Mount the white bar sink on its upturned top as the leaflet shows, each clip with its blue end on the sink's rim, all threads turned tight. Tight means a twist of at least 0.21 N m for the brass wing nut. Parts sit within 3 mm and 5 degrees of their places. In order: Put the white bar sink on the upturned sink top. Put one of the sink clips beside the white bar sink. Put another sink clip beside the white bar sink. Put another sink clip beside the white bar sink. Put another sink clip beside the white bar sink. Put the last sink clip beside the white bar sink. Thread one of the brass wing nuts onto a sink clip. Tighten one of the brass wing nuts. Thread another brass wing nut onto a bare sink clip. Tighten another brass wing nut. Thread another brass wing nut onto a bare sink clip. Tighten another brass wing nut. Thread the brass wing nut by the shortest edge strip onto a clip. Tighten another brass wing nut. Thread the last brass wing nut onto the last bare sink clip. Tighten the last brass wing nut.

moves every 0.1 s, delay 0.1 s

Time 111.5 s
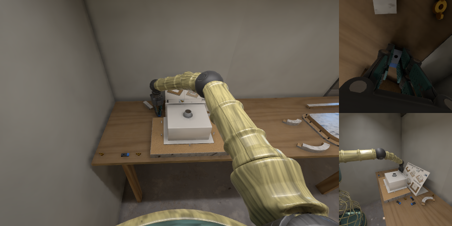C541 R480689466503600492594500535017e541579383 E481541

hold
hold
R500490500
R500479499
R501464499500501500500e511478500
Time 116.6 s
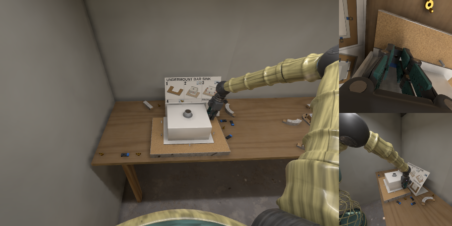C541 R572673436483599500503500400017e627543352 E481541

R499507499
R499506499
hold
R500500500
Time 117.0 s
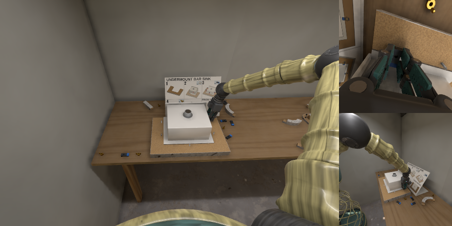C541 R572676436483599499503500400017e626545353 E481541

hold
hold
R499505500
R499510499
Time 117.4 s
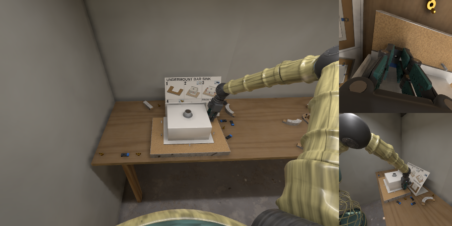C541 R572677436483599500503500400017e626545353 E481541

R499508499
hold
hold
R500501499500500500512
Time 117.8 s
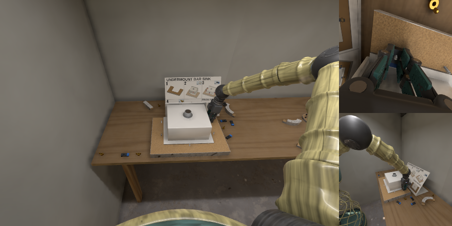C541 R572679436483599500503500400017e625546354 E481541

hold
hold
hold
R499499500
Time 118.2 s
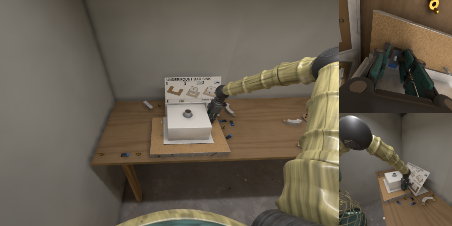C541 R572680436483599500503500400029e625546354 E481541

hold
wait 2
R499489499
R501478500
R512468503
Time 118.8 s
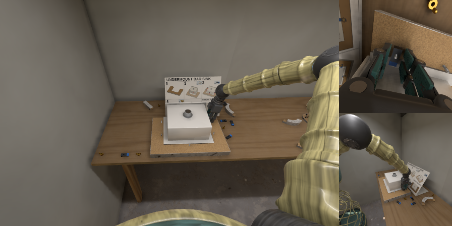C541 R572677436483599500503500400029e626545353 E481541

R525466506500500498515e516491484
R542480511500500497500
R554500516500500497500
R552519515499500496500
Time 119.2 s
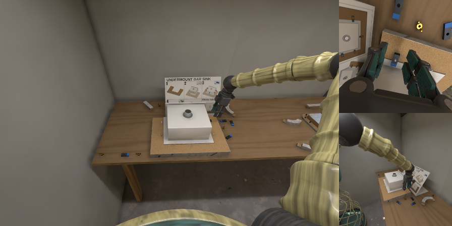C541 R586666440486599500503500400044e632542348 E481541

R542528512500500496500
R528526508501500497500
R517518504501500497500
R507508502
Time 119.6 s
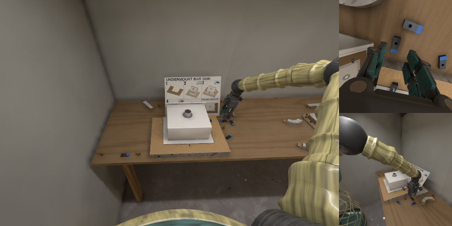C541 R602677444489599499503500400044e632549348 E481541

R500502500500500499500
R497499499
hold
hold
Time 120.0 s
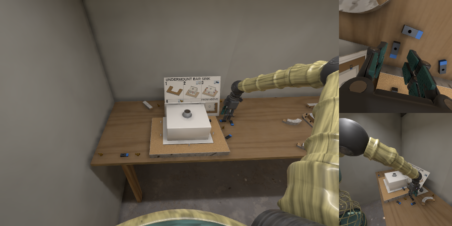C541 R602679444491600499503500400044e630550349 E481541

hold
hold
hold
hold
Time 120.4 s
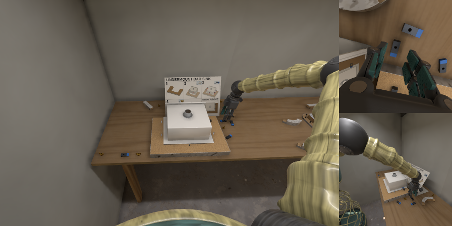C541 R603678445491600499503500400044e632550350 E481541

hold
hold
hold
hold
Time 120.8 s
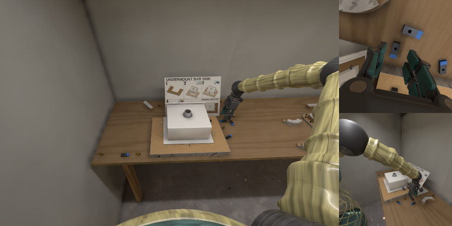C541 R604679445491600499503500400044e631551350 E481541

R498504500500499500487e501507501
R498512500501498500500
R499517500501498500500
R499517501500498500500
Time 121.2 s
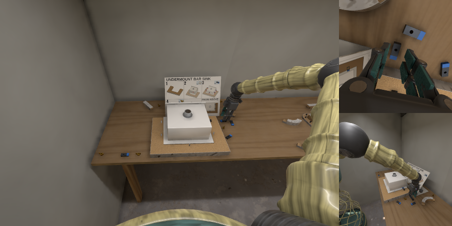C541 R604682445491600500505500400032e632552350 E481541

R500515501
R500513500
R499506499
hold
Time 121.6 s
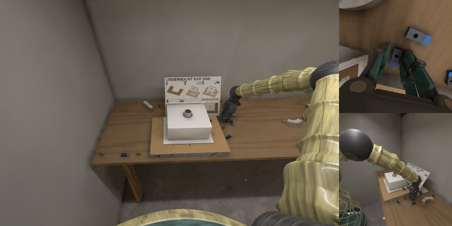C541 R604689445491600499506500400031e630556353 E481541

R499498499
hold
R499499499500500500468
hold
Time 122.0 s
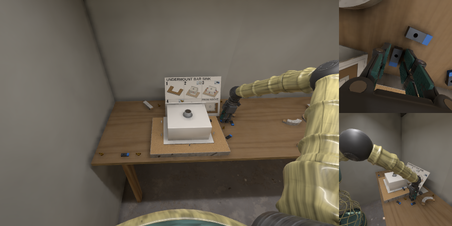C541 R604688446491600499506500400032e630557353 E481541

hold
R500500500
hold
hold
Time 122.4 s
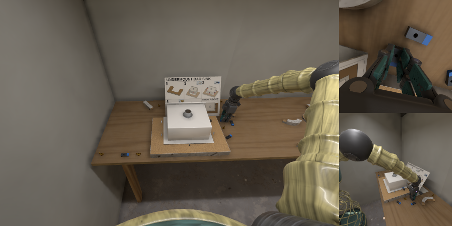C541 R604688446491600499506500400017e630557353 E481541

hold
hold
R499492499
R499482498
R495472494500500501500
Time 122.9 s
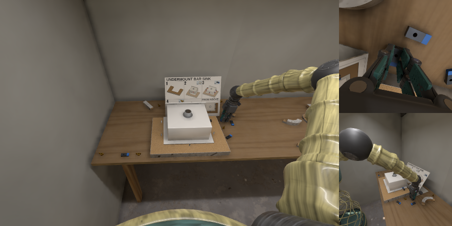C541 R604686445491600500506500400017e630556352 E481541

R490465487500501501500e514483484
R483461477500501502500e518477477
R477462469e518475475
R472466462499500502500
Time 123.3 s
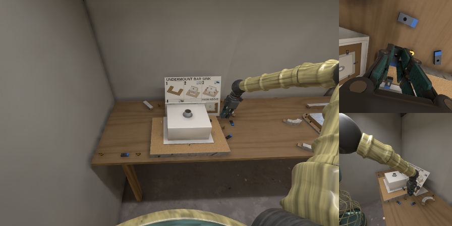C541 R598671438488599501505501400017e636547345 E481541

R469473458499501502500
R467481456499501502500
R466486456499501502500e510486482
R469490460499500502500
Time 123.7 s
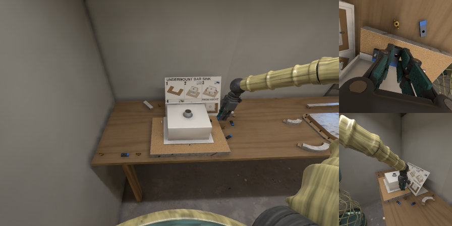C541 R585661421486599501504501400017e643537335 E481541

R474492466499500502500
R481495475499501502500
R487497482
R493498491499500501500
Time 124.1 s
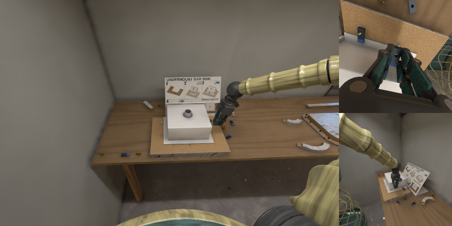C541 R575658408483599501503501400017e645533329 E481541

R497499497
hold
hold
R499507500
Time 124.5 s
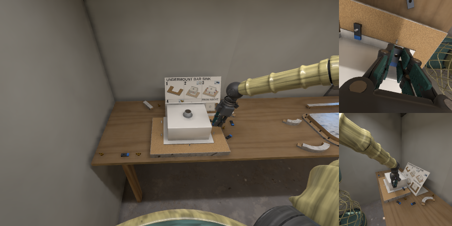C541 R574658406483598500503500400017e645532329 E481541

R498516500e498508507
R498523500
R498526500
R498524500500500500500
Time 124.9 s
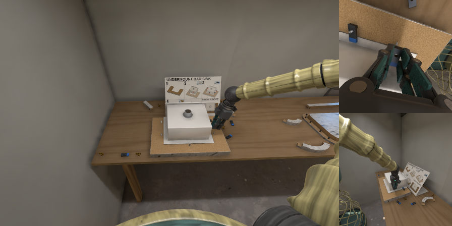C541 R573666406483599500503500400017e644535332 E481541

R498518499
R498509499
hold
hold
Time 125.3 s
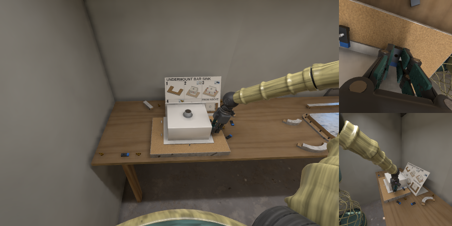C541 R573673406483599500503500400017e641537336 E481541

R499500500
R499501500
R499502500
R500504500
R500506500
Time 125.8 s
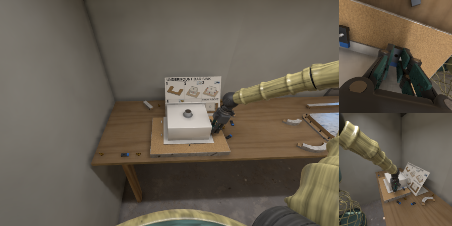C541 R573673406483599500503500400017e641537336 E481541

R499506499
R499504499
R500500499500499500500
R500499500
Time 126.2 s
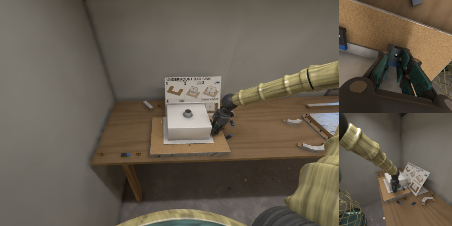C541 R573676406483599500503500400017e640538338 E481541

Re503504499
hold
hold
R499505499
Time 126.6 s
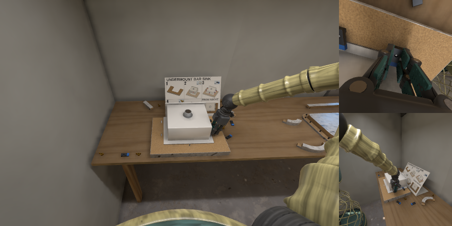C541 R573676406483598499504500400017e641540337 E481541

R499510499
R499508500
hold
hold
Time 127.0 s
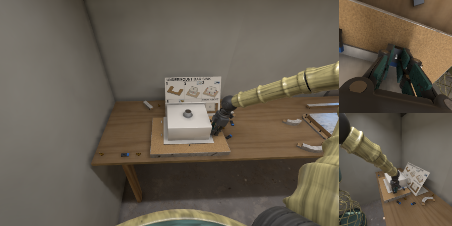C541 R573679406483598499504500400017e640540339 E481541

R500501499500500500513
hold
hold
hold
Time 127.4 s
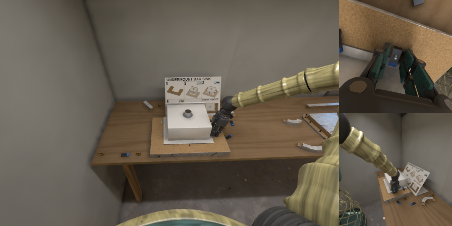C541 R573679406483598499504500400030e640541339 E481541

hold
hold
R499490500
R500482500500503500500
R503480500500514500500
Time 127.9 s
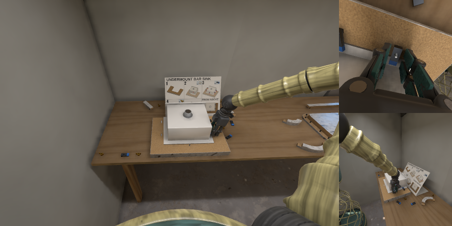C541 R573676406483598499503500400030e640540338 E481541

R508483498500528499515e498478490
R515486498500540498500e492470491
R523490499499547498500e484464495
R528494498499550499500e476461500
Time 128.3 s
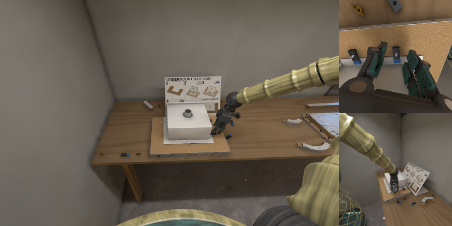C541 R578669406486599507457500410045e639530334 E481541

R529498498499551499500e466461507
R526502499498552499500e456464515
R522505499498552499500e448470521
R518507500498551499500e445477525
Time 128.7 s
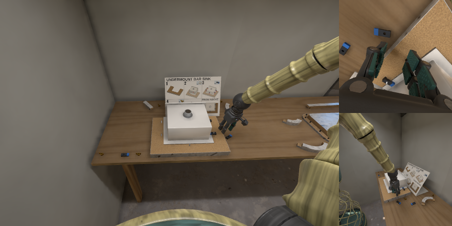C541 R590670406495599513406499466045e626514337 E481541

R514509501498551499500e445486527
R512511501498551500500
R510512502499550500500
R508511502499545500500
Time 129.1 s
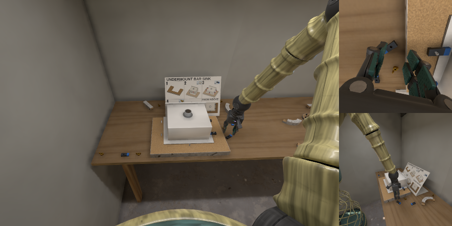C541 R597674406504599510409500542045e604508347 E481541

R505510501499538500500
R504507500499529501500
R502504499500519501500
R501502499500510500500e497502503
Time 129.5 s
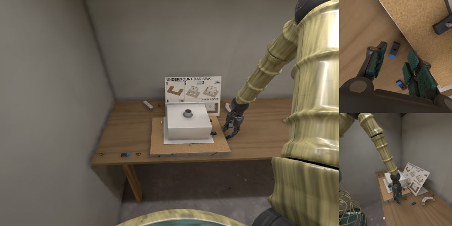C541 R599678406508600505443500582045e592510355 E481541

hold
hold
hold
hold
hold
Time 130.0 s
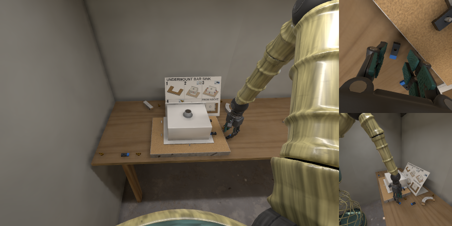C541 R599679406508600505448500585045e591510356 E481541

hold
R500499499
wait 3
R500506500500499500487
R501513500
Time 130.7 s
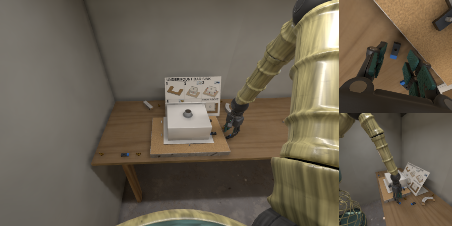C541 R599679406508600505447500585045e591510356 E481541

R502517501500499500500
R501517501
R500515499501499500500
R500511499
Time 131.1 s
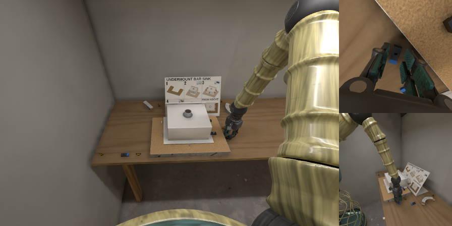C541 R600686406508600505446500584032e591516359 E481541

R500506500
hold
hold
R499499499
hold
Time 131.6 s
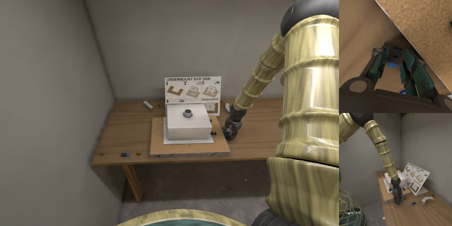C541 R600689407508600506446500584032e590518361 E481541

hold
R500499500500500500467
hold
hold
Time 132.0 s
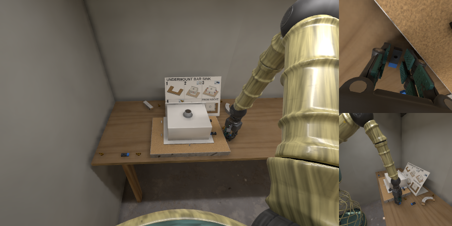C541 R600689406508600506446500584029e590518361 E481541

hold
hold
hold
R499491499
R499480499500498500500
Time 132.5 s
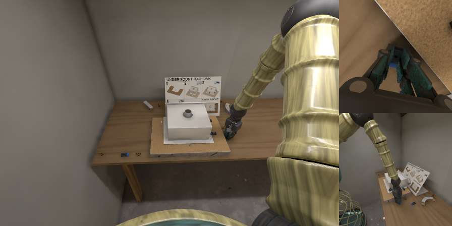C541 R600689407508600506446500584017e591518361 E481541

R497468498500491499500
R493459495500483499500e508468476
R486450493501475498500e509461468
R481446490502471498500e509458462
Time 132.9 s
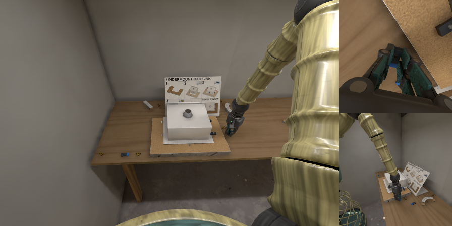C541 R599676406508599507435500576017e592508353 E481541

R474446489502471499500e506460461
R467449488501474499500e504464463
R461455487500480499500e497468468
R456460486500485499500e490471472
